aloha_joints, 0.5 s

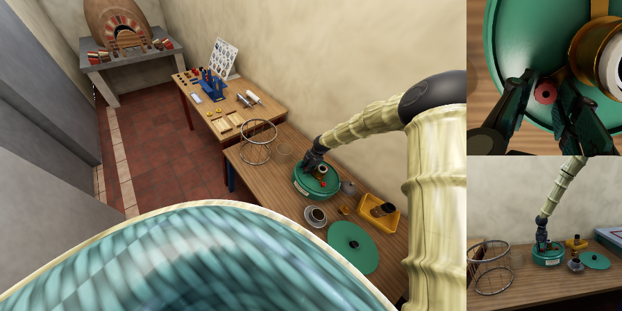R joints 108 -15 13 79 -16 -30 69, 787 55 815, 0 0 -100, -61 -79 0, 33. Torso joints 781. Base. Camera 107 49 1621, 46 40 -80, 66 -75 0
[1.882, -0.261, 0.227, 1.377, -0.278, -0.515, 1.213, 0.29, 0.781, 0.000, 0.000, 0.000]

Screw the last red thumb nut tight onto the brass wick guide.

[1.824, -0.108, 0.427, 1.356, -0.712, -0.614, 0.289, 0.29, 0.780, 0.000, 0.000, 0.000]
